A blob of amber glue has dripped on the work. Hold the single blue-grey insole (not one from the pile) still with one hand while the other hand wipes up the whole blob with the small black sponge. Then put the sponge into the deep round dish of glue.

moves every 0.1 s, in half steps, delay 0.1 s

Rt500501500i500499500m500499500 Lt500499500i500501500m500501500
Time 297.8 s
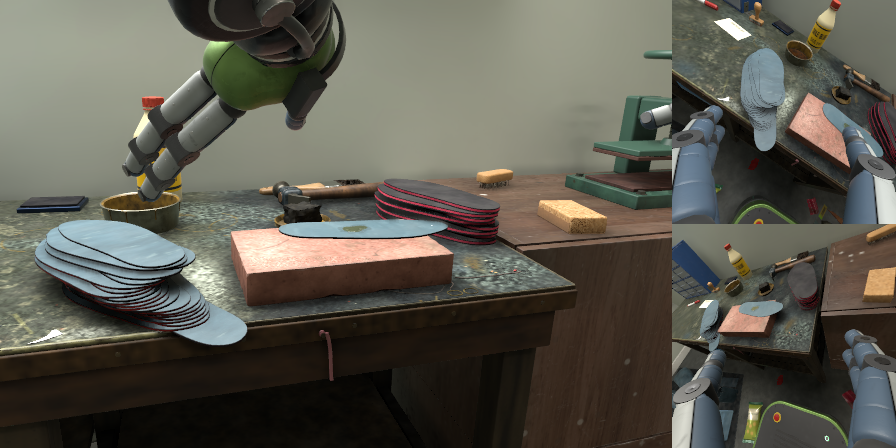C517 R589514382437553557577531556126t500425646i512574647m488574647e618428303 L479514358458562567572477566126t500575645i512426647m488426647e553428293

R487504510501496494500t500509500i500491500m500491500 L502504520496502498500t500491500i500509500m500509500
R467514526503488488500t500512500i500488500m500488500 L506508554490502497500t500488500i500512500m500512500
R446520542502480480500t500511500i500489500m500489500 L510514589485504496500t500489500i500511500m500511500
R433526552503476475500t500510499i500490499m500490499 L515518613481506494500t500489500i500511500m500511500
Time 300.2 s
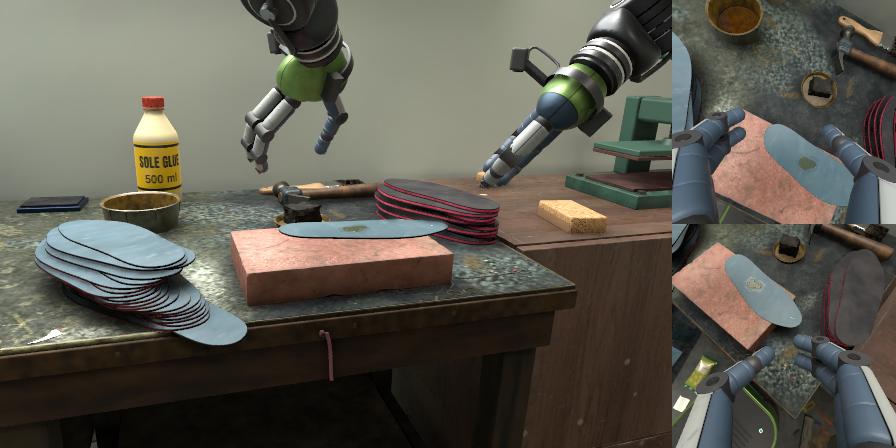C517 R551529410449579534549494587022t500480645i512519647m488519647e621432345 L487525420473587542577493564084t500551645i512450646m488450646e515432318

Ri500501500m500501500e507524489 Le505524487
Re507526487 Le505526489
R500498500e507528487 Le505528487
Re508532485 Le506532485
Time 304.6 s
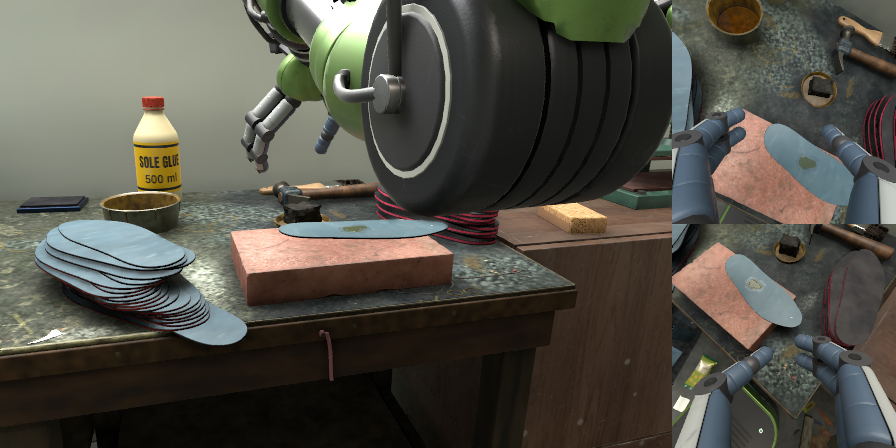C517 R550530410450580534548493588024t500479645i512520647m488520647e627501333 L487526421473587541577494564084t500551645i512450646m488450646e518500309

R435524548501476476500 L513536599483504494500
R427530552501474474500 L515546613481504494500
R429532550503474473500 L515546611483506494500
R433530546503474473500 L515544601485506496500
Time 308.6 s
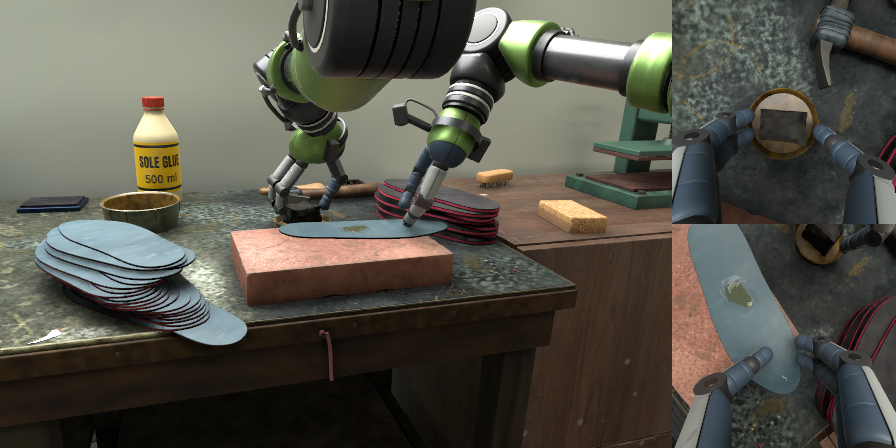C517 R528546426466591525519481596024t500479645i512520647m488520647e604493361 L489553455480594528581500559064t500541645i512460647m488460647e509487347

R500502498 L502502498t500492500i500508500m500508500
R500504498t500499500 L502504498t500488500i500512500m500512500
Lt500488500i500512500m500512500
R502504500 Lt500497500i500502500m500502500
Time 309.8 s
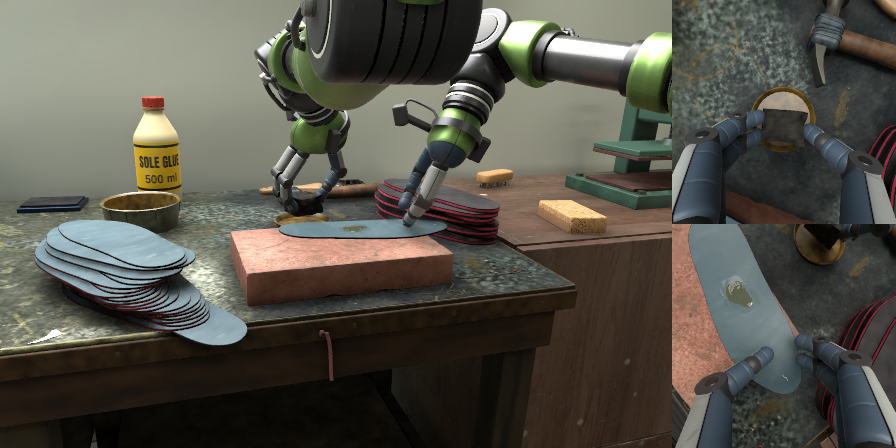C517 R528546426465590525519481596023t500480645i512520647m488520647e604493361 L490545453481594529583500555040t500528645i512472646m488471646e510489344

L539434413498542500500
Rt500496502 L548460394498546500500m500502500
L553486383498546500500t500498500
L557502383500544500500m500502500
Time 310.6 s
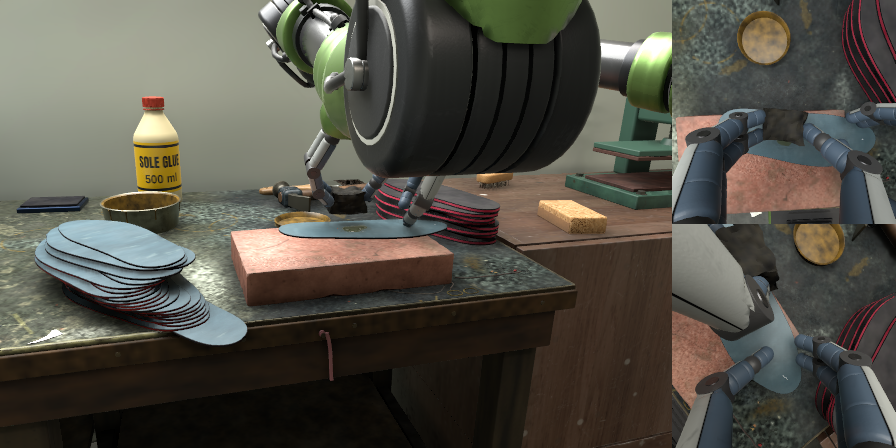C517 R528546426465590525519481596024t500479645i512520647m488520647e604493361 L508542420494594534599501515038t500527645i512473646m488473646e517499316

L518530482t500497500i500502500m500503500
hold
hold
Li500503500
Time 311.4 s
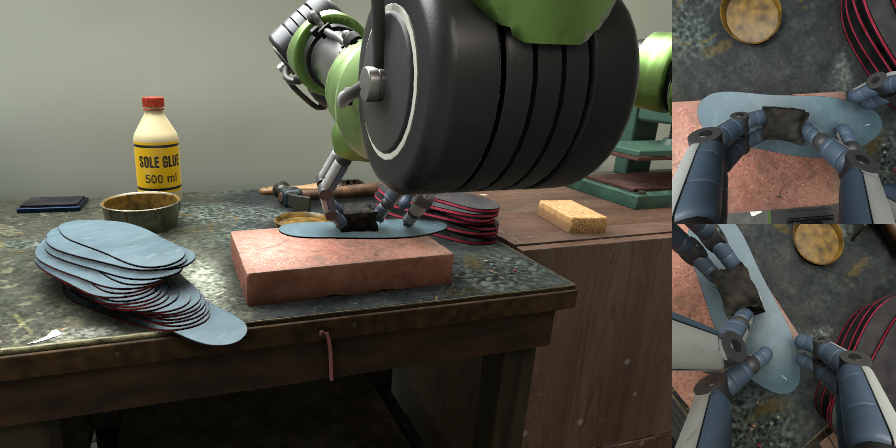C517 R528546426465590525519481596024t500479645i512520647m488520647e604493362 L509545418495594534599500515036t500526645i512474647m488474647e518500314

L484500498m500501500
L477500497t500499500
L477500497
L479500496i500501500
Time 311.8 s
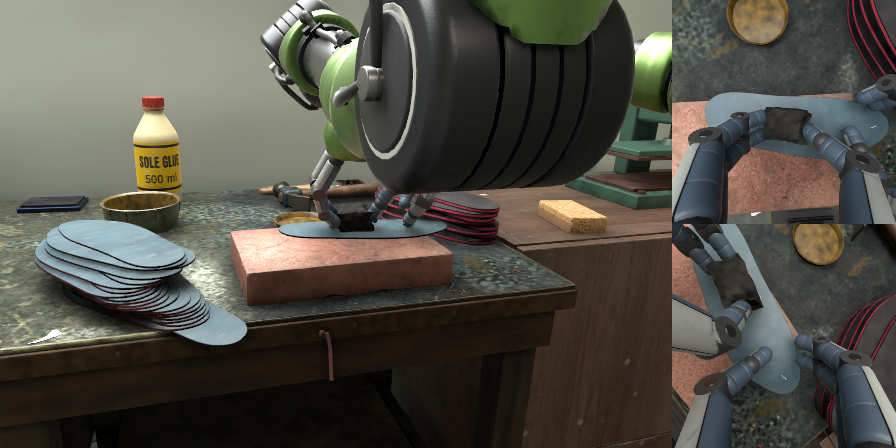C517 R528546426465590525519481596024t500479645i512520647m488520647e604493362 L506545418495594534599500516036t500527646i512474647m488474647e517500314

L490500499
L502500500
L514500500
L520500502
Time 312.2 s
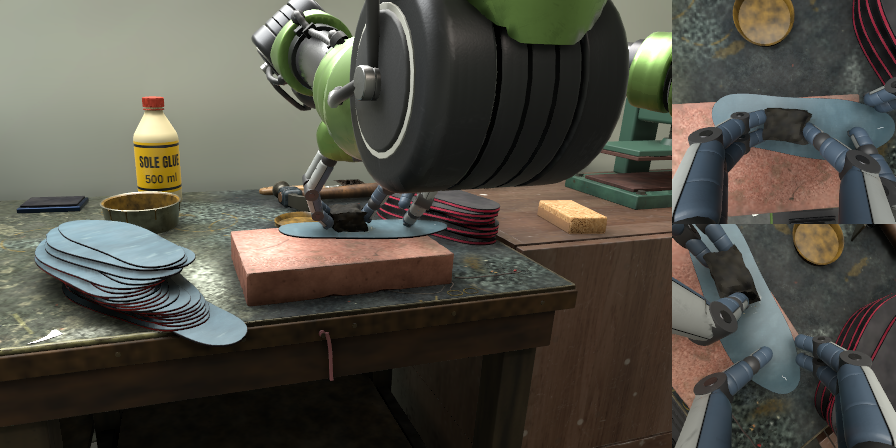C517 R528546426465590525519481596024t500479645i512520647m488520647e604493362 L506545418495594534599500516037t500527646i512474647m488474647e517500314

L520500502
L518500502
L510500501
L500500500
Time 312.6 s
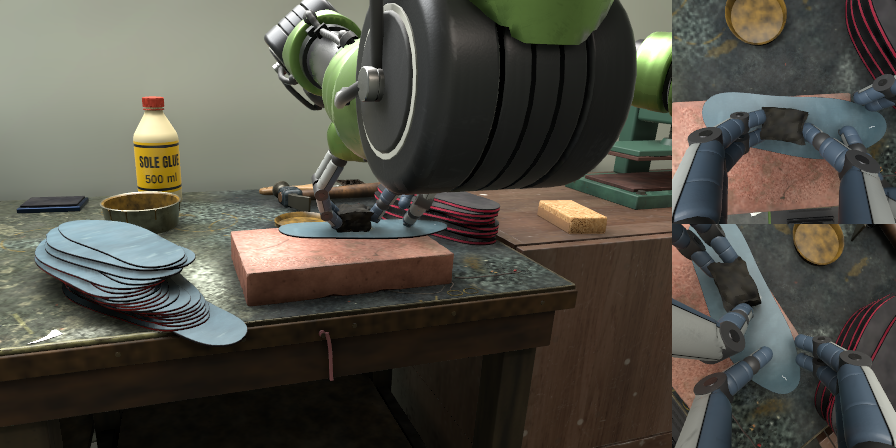C517 R528546426465590525519481596024t500479645i512520647m488520647e604493362 L508545418494594534599500516037t500527646i512473647m488473647e518500314

L488500497
L481500496
L479500496
Rt500497502 L483498496
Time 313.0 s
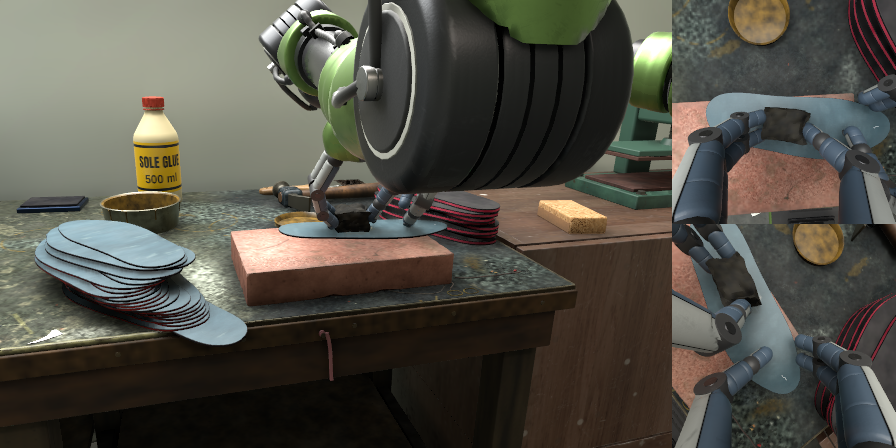C517 R528546426465590525519481596024t500479645i512520647m488520647e604493362 L505545418495594534599500516037t500527646i512474647m488474647e517500314

L492492497
L504484496
L519484494
L533488490
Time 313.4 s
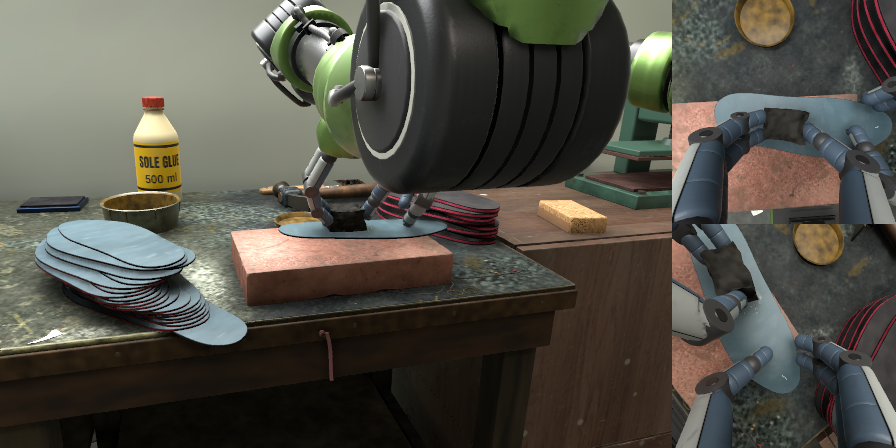C517 R528546426465590525519481596024t500479646i512520647m488520647e604493362 L506544417495594534599500516037t500527646i512474647m488474647e518500314

R500506498t500496501 L531502490
L523514493
L508516495
L494510497
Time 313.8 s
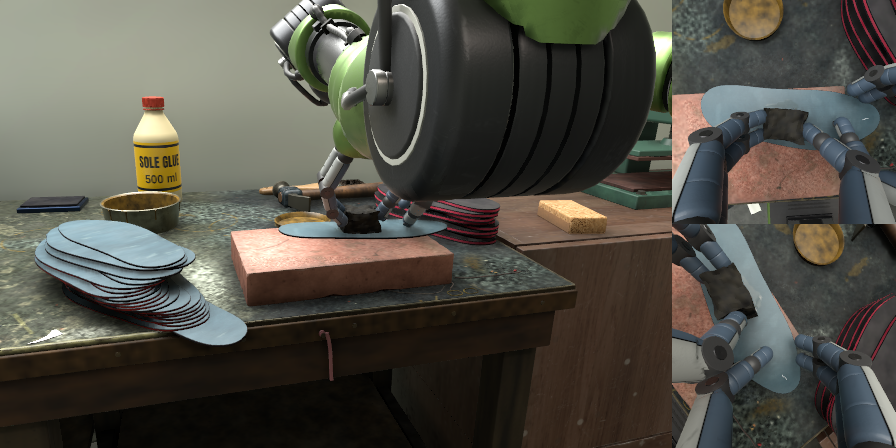C517 R528546426465591525519481596024t500479646i512520647m488520647e604493362 L510545416494594534599500516037t500527646i512474647m488474647e519500312

L483502496
L475500495
L475498497
Rt500496501 L479498496
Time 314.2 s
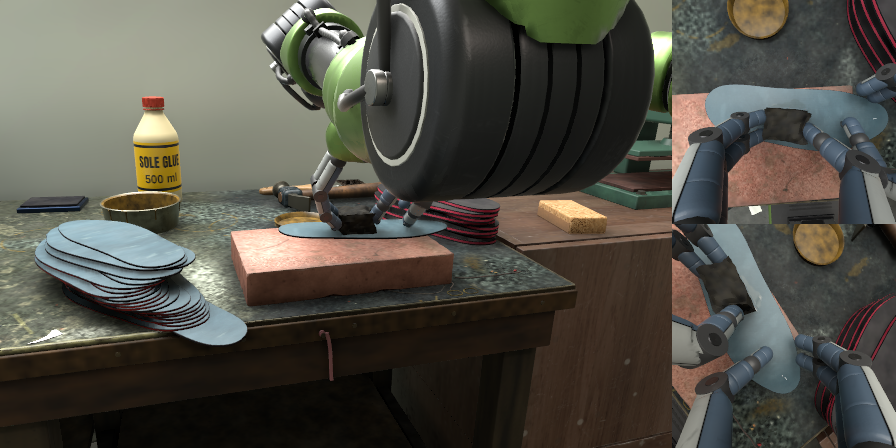C517 R528546426465590525519481596024t500479646i512520647m488520647e604493362 L506545415495594534599500516037t500527646i512474647m488474647e518500312

Rt500496500 L490492501
L501486506
L514484521
L526490531
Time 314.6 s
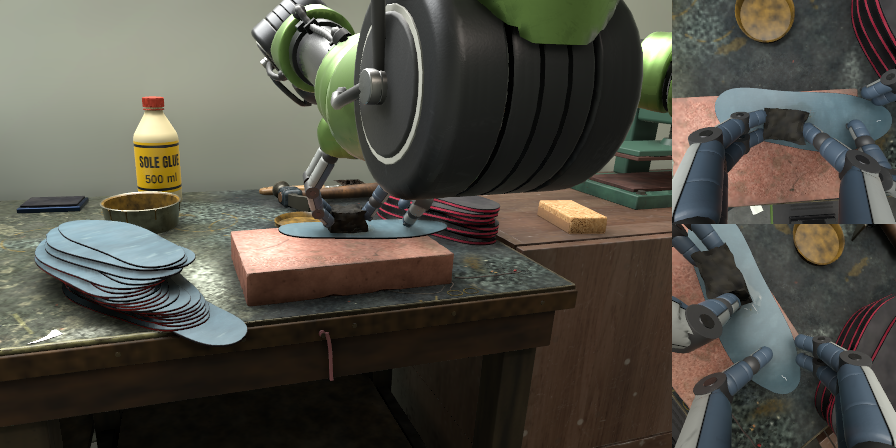C517 R528546426466591525519481596024t500479645i512520647m488520647e604493362 L506543417495594534599500516037t500527646i512474647m488474647e518500313

L525502529
L518514520
R502506496 L505516508
L494510501
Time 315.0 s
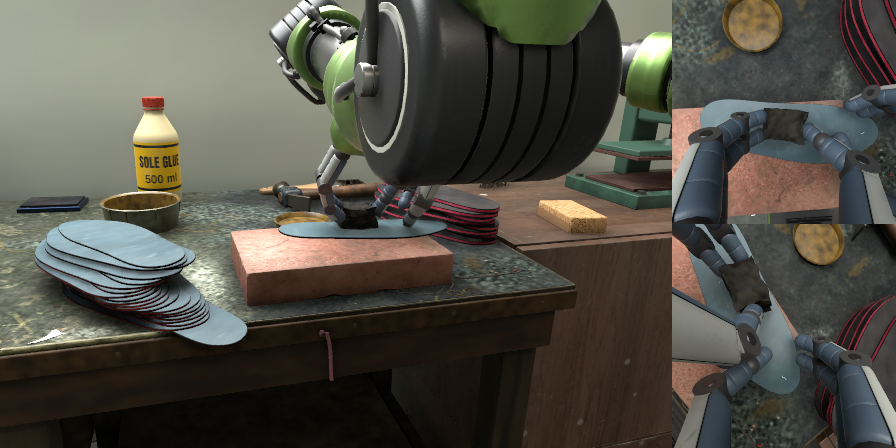C517 R528546426465590525519481596024t500479645i512520647m488520647e604493362 L509545421494594533599500516037t500527646i512474647m488473647e517499316

Rt500497502 L483502496
L477500495
R502506498 L475498495
L479498496
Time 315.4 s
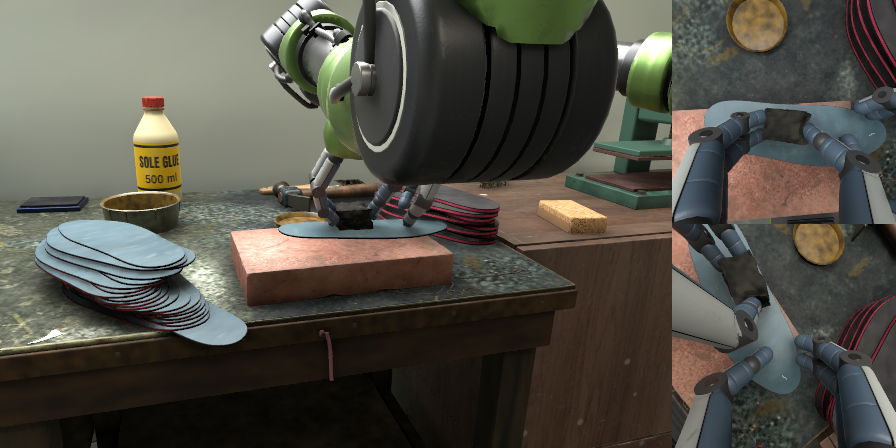C517 R528546426465590525519481596024t500479645i512520647m488520647e604493361 L505545420495594534599500516037t500527646i512474647m488474647e517499316

L492492497
L504486496
L523486493
R502506498t500496502 L541490491
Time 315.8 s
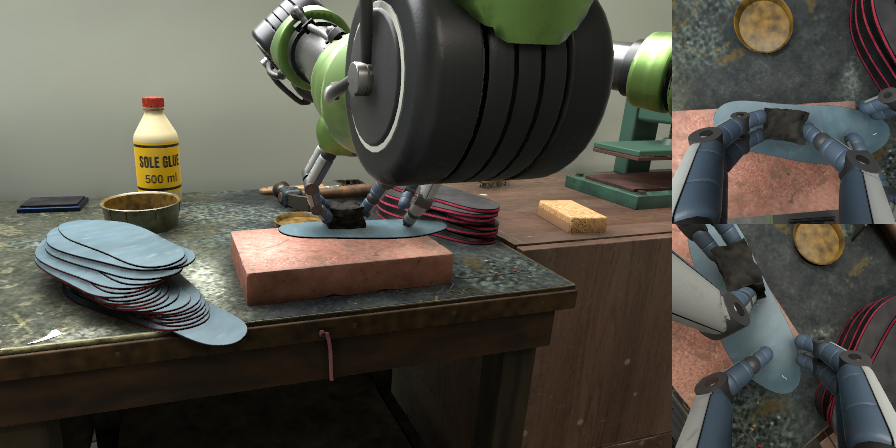C517 R528546426465590525519481596024t500479645i512520647m488520647e604493362 L506543420495594534599500516037t500527646i512474647m488474647e517499316

L541502491
L529514493
Rt500495501 L509516495
L496510496
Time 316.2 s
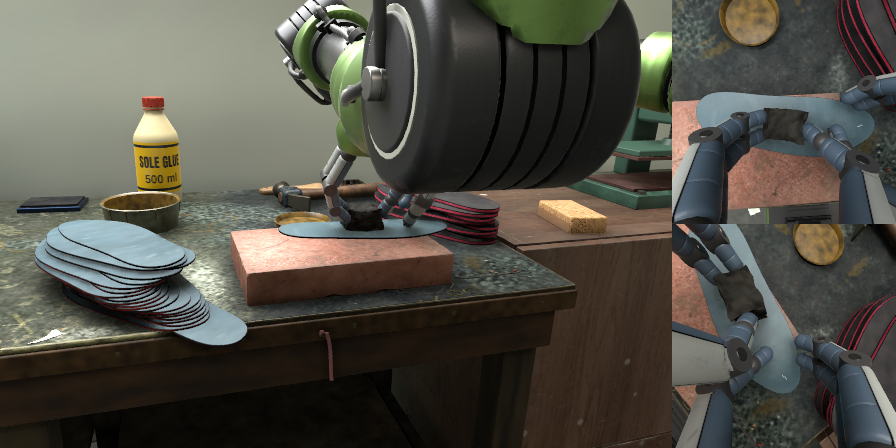C517 R528546426465590525519481596024t500479646i512520647m488520647e604493362 L511545418494594534599500516037t500527646i512474647m488474647e518500314

L483502496
L473500495
L465498494
L457498493
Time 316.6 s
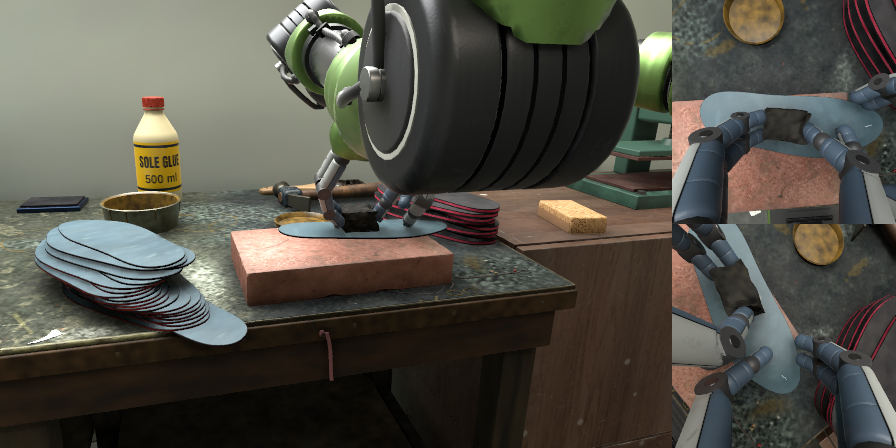C517 R528546426465590525519481596024t500479646i512520647m488520647e604493362 L507545418495594534599500516037t500527646i512474647m488474647e518500314

Rt500496501 L453490495
L445480498
L437464509
L428454520
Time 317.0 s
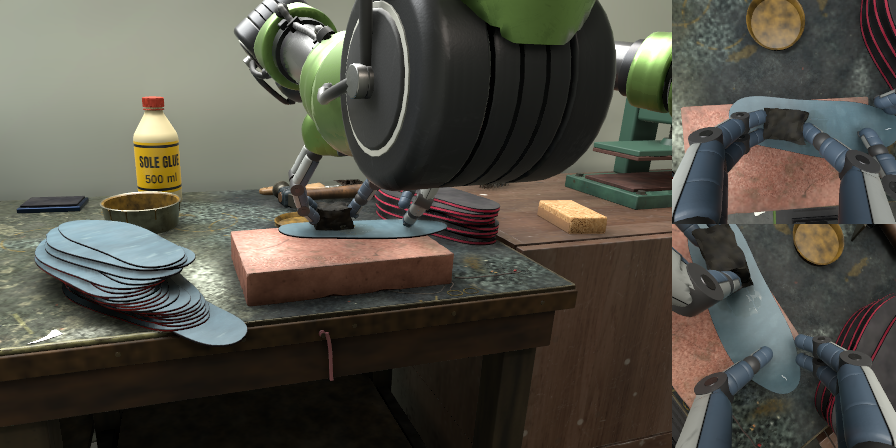C517 R528546426465590525519481596024t500479646i512520647m488520647e604493361 L498542418495594534599500516037t500527646i512474647m488474647e515499316

L427454530
L435464531
L456478521
L479488510
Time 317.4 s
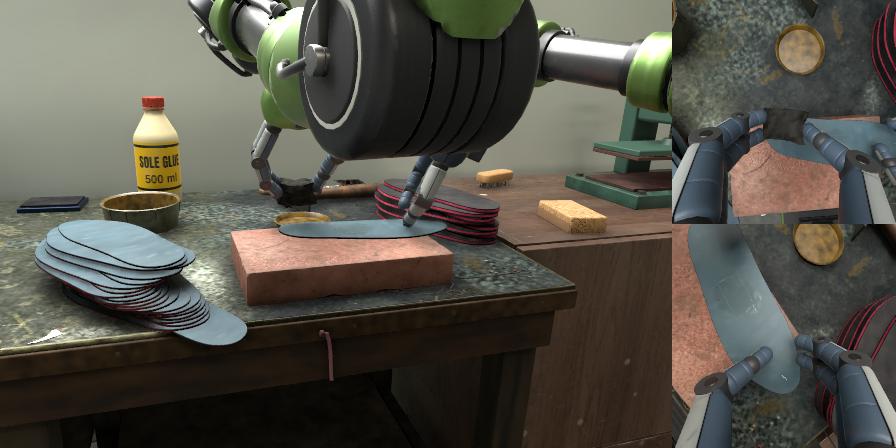C517 R528546426465590525519481596024t500479645i512520647m488520647e604493361 L486536423495594534599500516037t500527646i512474647m488474647e510497325

hold
L500498500500500502500
hold
hold
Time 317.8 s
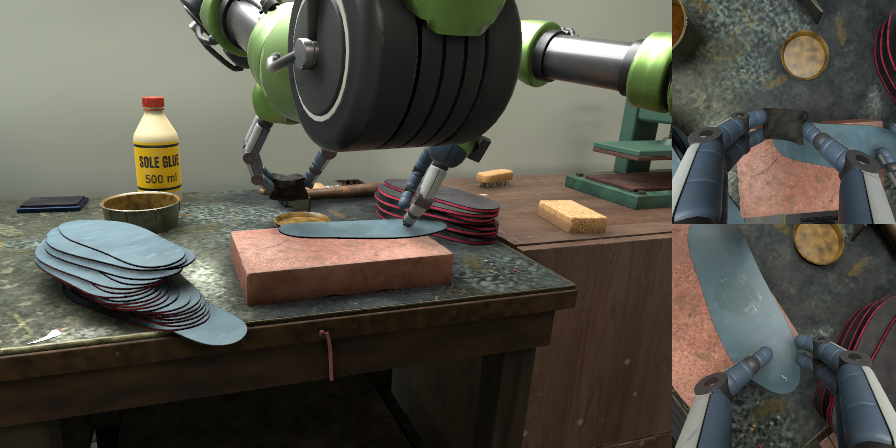C517 R528546426465590525519481596024t500479645i512520647m488520647e604493361 L485535423494594534599500516037t500527646i512474647m488474647e509496325

L506500497
L527502487
L551506474
L578510459
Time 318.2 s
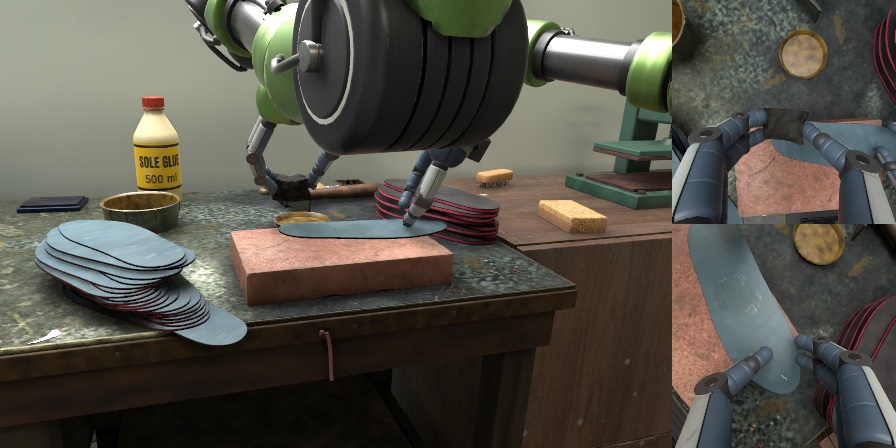C517 R528546426465590525519481596024t500479645i512520647m488520647e604493361 L490536421494594533599501516037t500527646i512474647m488474647e511497323

L591514453
L586526458
L571538468
L546542481500500498500
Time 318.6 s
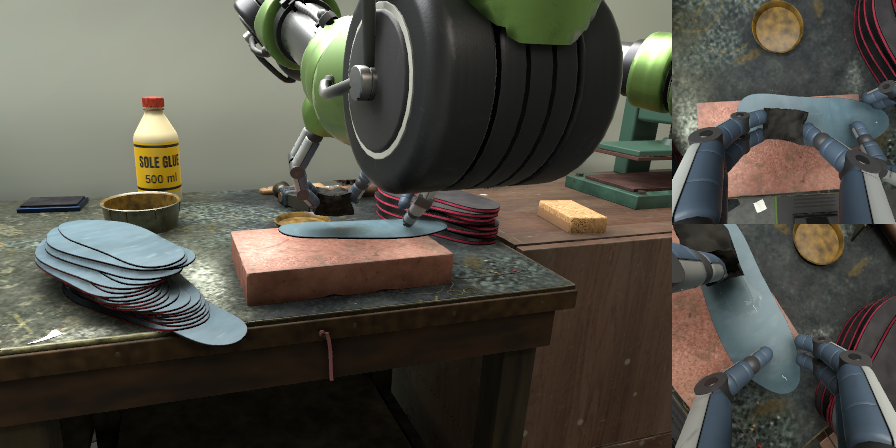C517 R528546426465590525519481596024t500479645i512520647m488520647e604493361 L504541414494594533599501516037t500527646i512474647m488474647e518500312

L527540491
L508526497
L494512497
L481502496
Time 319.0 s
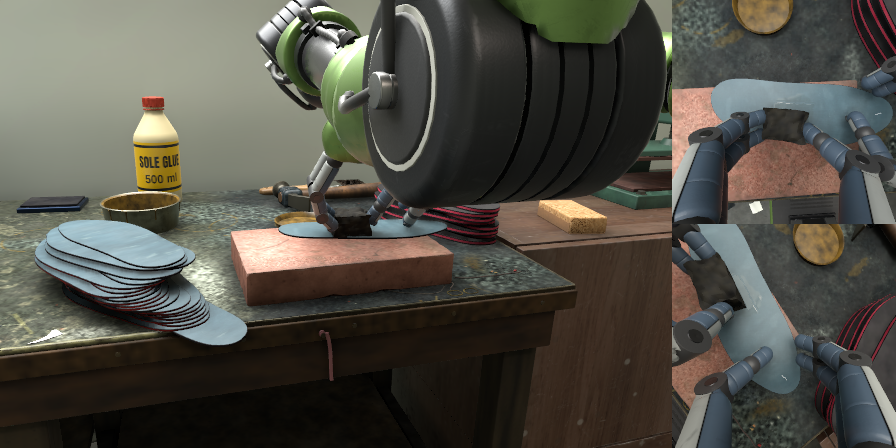C517 R528546426465590525519481596024t500479645i512520647m488520647e604493361 L506545413494594534599500516037t500527646i512474647m488474647e519500310

L471498493
L463498494
L457496493
L451488495
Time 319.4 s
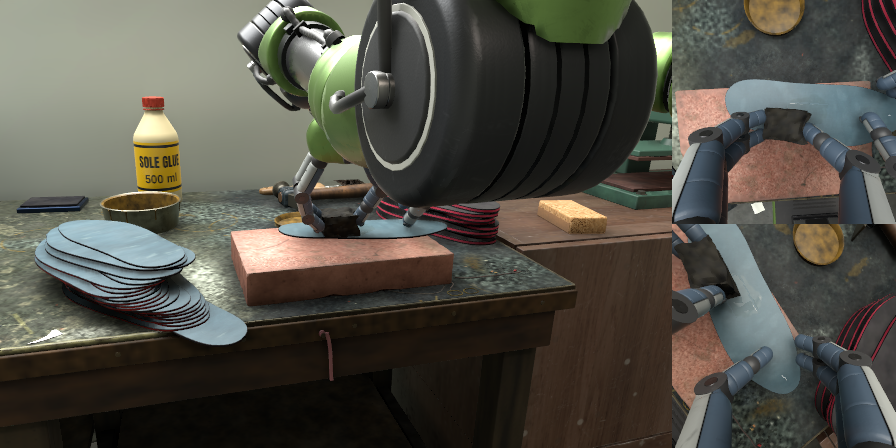C517 R528546426465590525519481596024t500479645i512520647m488520647e604493361 L499545412495594534599500516037t500527646i512474647m488474647e518500311

L448476504
Rt500495501 L451462532
L458454559
L457456563
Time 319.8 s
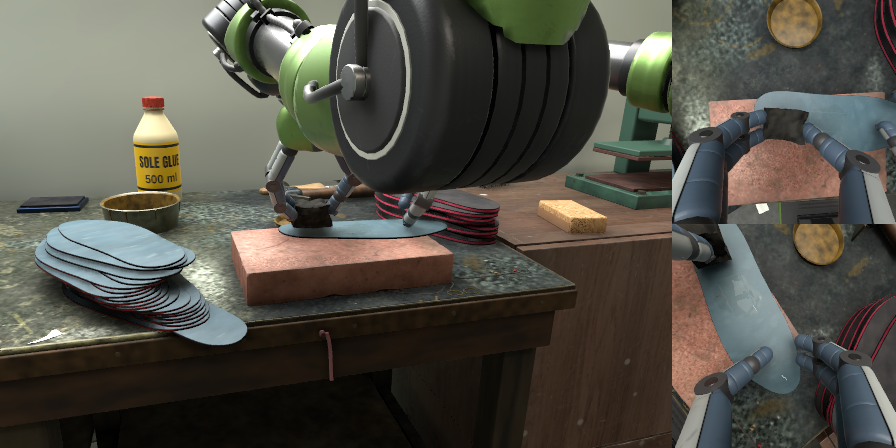C517 R528546426465590525519481596024t500479645i512520647m488520647e604493361 L491539418495594534599500516037t500527646i512474647m488474647e514499318

L455466547
L466480524
hold
L496496500
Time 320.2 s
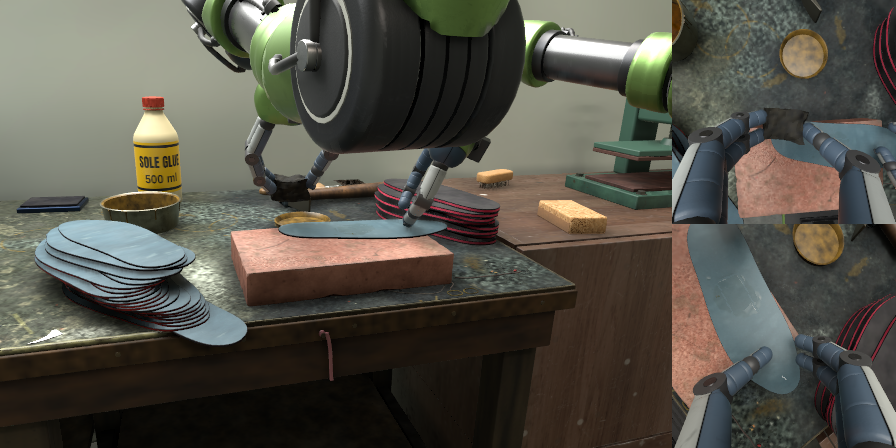C517 R528546426465590525519481596024t500479645i512520647m488520647e604493361 L485535423495594533599500516037t500527646i512474647m488474647e509497325

hold
Rt500496502
hold
hold
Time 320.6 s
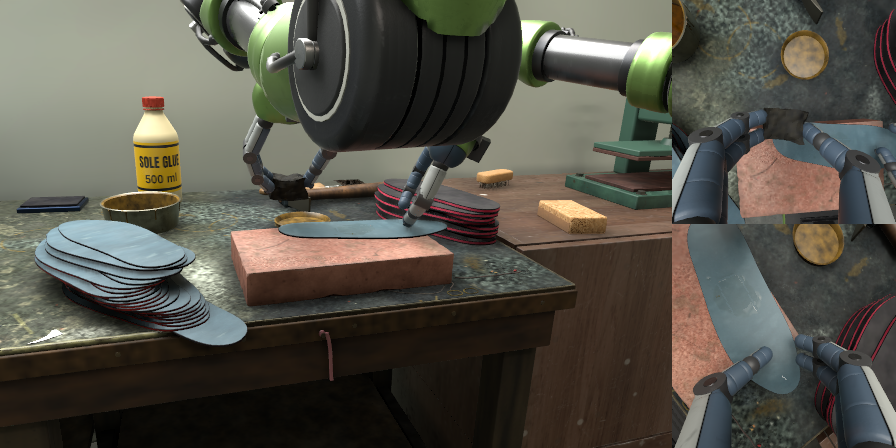C517 R528546426465590525519481596024t500479646i512520647m488520647e604493361 L485535423495594533599500516037t500527646i512474647m488474647e509496325

hold
hold
hold
hold
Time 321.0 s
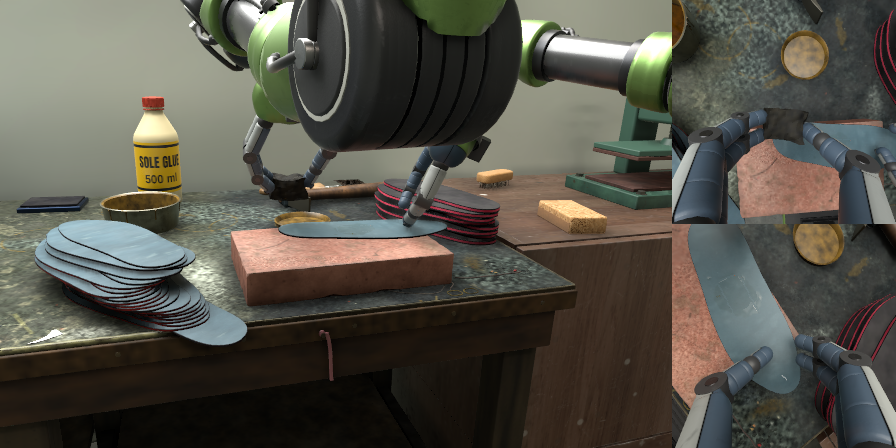C517 R528546426465590525519481596024t500479646i512520647m488520647e604493361 L485535423495594533599500516037t500527646i512474647m488474647e509497325

Rt500496501
hold
hold
hold
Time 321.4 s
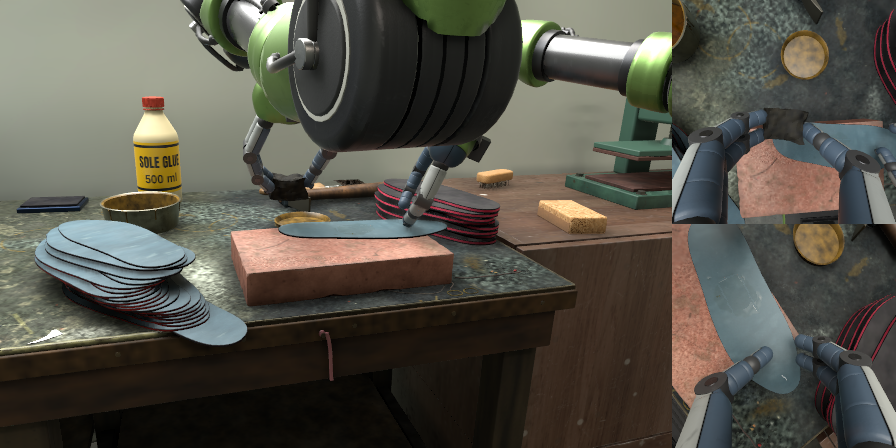C517 R528546426465590525519481596024t500479646i512520647m488520647e604493361 L485535423495594533599500516037t500527646i512474647m488474647e509497325

hold
hold
hold
hold
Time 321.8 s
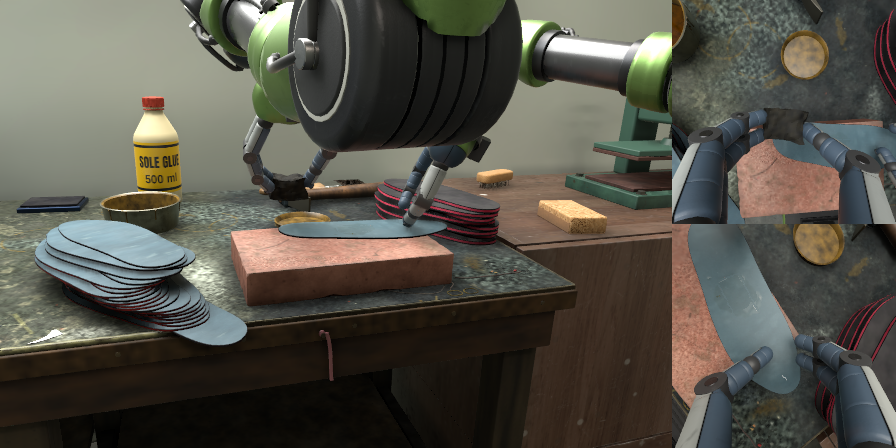C517 R528546426465590525519481596024t500479645i512520647m488520647e604493361 L485535423495594533599500516037t500527646i512474647m488474647e509497325

hold
hold
hold
hold
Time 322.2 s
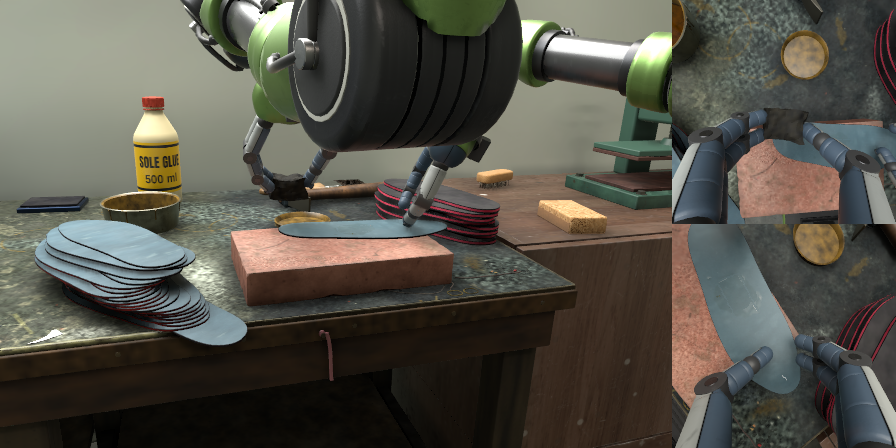C517 R528546426465590525519481596024t500479645i512520647m488520647e604493361 L485535423495594533599500516037t500527646i512474647m488474647e509497325

hold
hold
hold
Rt500495501
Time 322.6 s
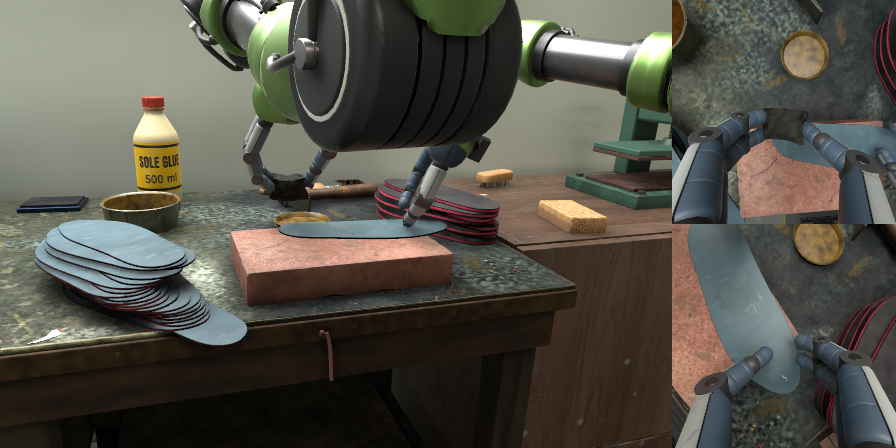C517 R528546426465590525519481596024t500479645i512520647m488520647e604493361 L485535423495594533599500516037t500527646i512474647m488474647e509497325

hold
hold
hold
hold
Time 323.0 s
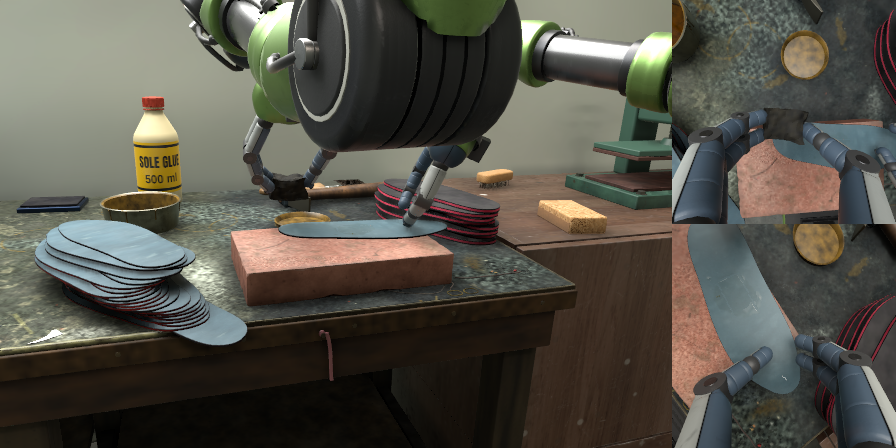C517 R528546426465590525519481596024t500479645i512520647m488520647e604493361 L485535423495594533599500516037t500527646i512474647m488474647e509497325

hold
hold
hold
L529502487
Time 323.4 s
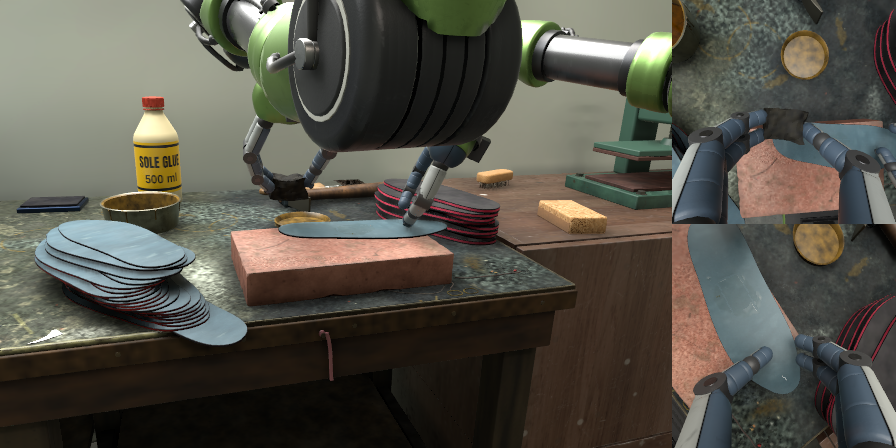C517 R528546426465590525519481596024t500479645i512520647m488520647e604493361 L485535423495594534599500516037t500527646i512474647m488474647e509497325

Rt500496502 L558506475
L588510462
L602512456502502500500
L596524459
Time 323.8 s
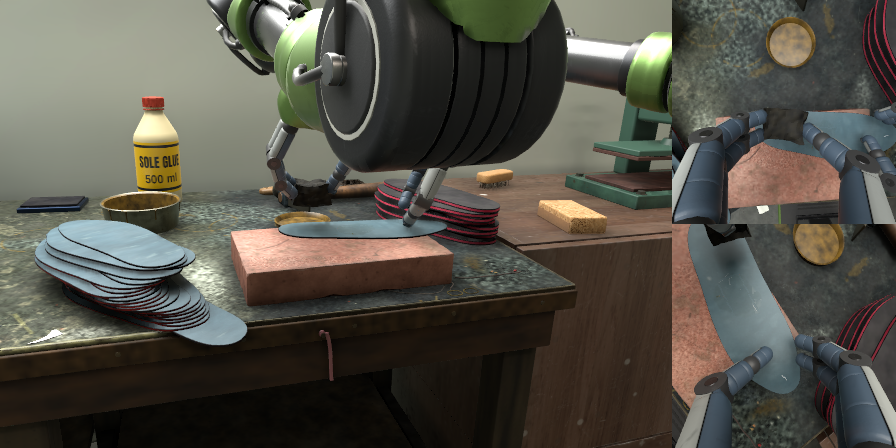C517 R528546426465590525519481596024t500479646i512520647m488520647e604493361 L498537418494594534599500516037t500527646i512474647m488474647e515499317

L579536467
L550544480500500500500
L525542489
L506528495
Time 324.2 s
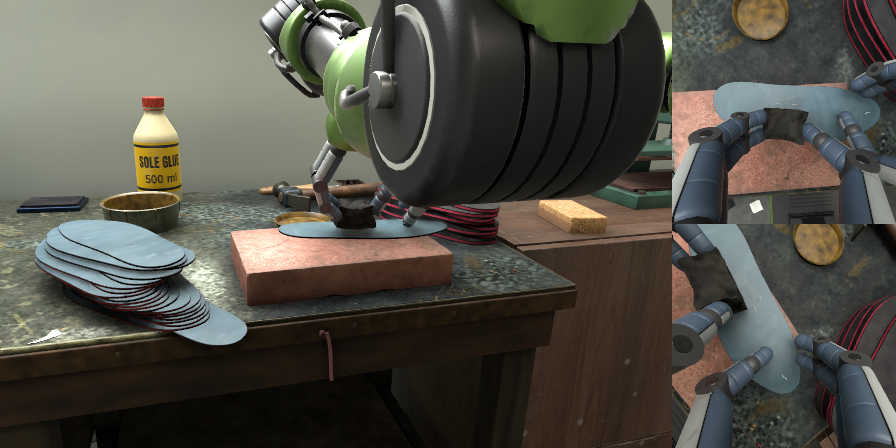C517 R528546426465590525519481596024t500479646i512520647m488520647e604493361 L508544413494594534599500515037t500527646i512474647m488474647e519500310

L498514496
L490504497
Rt500496501 L485502496
L484502498
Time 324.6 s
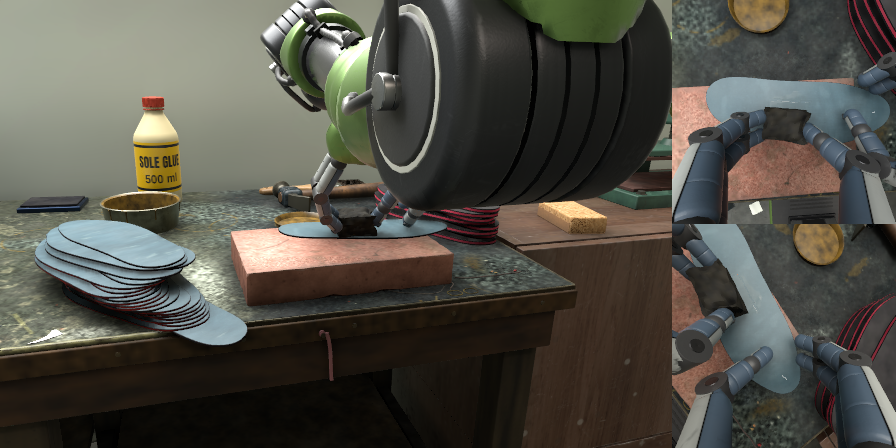C517 R528546426465590525519481596024t500479646i512520647m488520647e604493362 L507545413495594534599500515037t500527646i512474647m488474647e519500309

L488502497
L496500498
L504500500
L512500501
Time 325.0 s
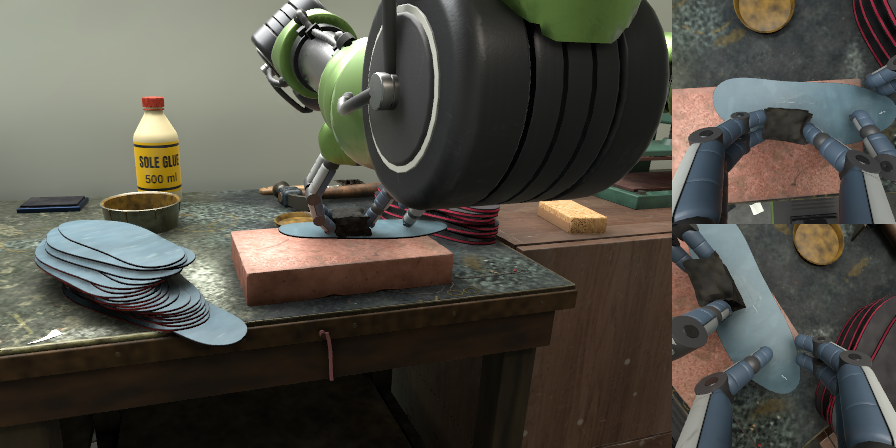C517 R528546426465590525519481596024t500479646i512520647m488520647e604493362 L506545413495594534599500515037t500528646i512474647m488474647e519500310

L516500502
L518500502
Rt500495501 L514500500
L504500500
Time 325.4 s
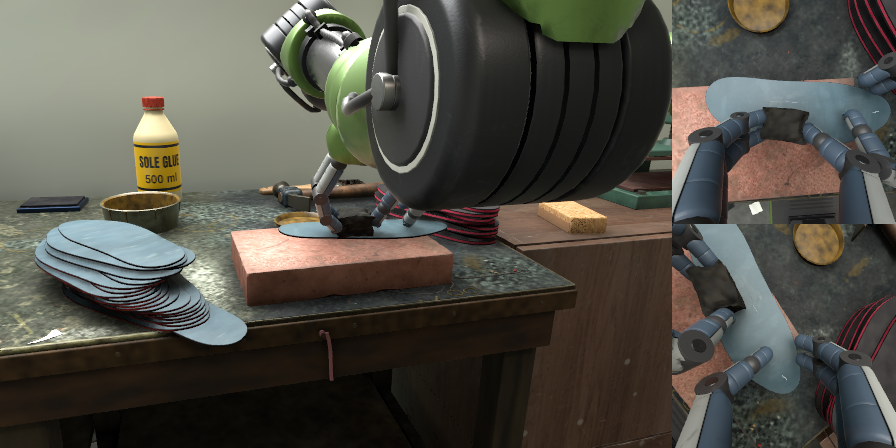C517 R528546426465590525519481596024t500479646i512520647m488520647e604493362 L508545413494594534599500515037t500527646i512473647m488473647e519500309

L494498499
L481496496
Rt500496501 L473496495
L463498494
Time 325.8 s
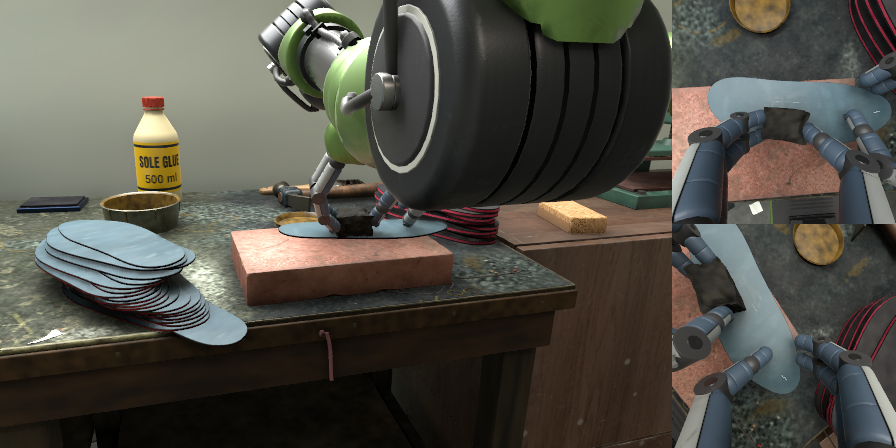C517 R528546426465590525519481596024t500479645i512520647m488520647e604493362 L505545413495594534599500515037t500527646i512474647m488473647e519500309

L457498493
L451488495
L448476504
L443460533
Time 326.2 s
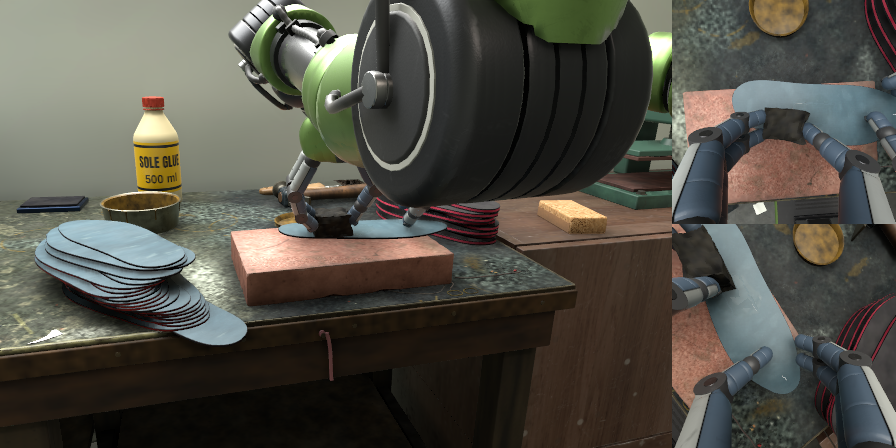C517 R528546426465590525519481596024t500479645i512520647m488520647e604493361 L498543412495594534599500515037t500527646i512474647m488474647e517500312

L442452559
L443456563
L447466548
L462480524
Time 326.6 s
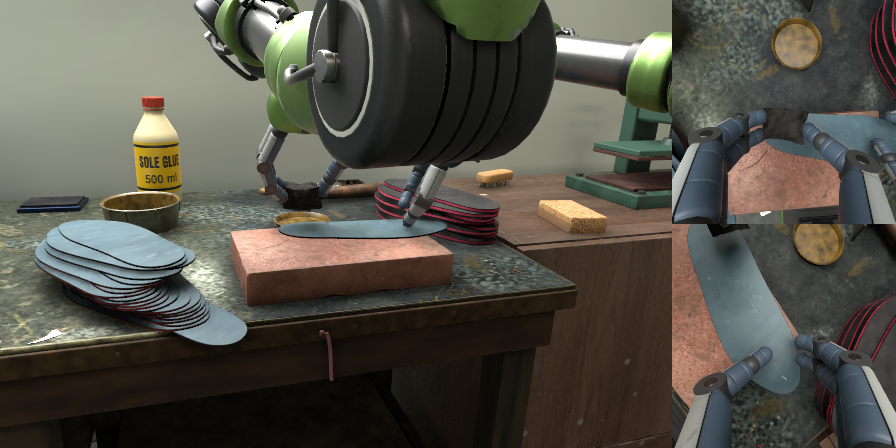C517 R528546426465590525519481596024t500479645i512520647m488520647e604493361 L487536422495594534599500515037t500527646i512474647m488473647e510497323

hold
hold
hold
hold
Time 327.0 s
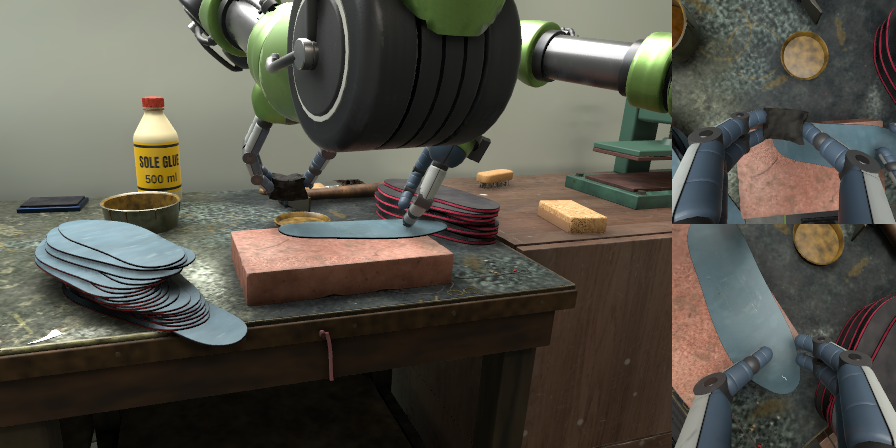C517 R528546426465590525519481596024t500479645i512520647m488520647e604493361 L485535423495594534599500515037t500527646i512474647m488473647e509497325

hold
hold
hold
hold
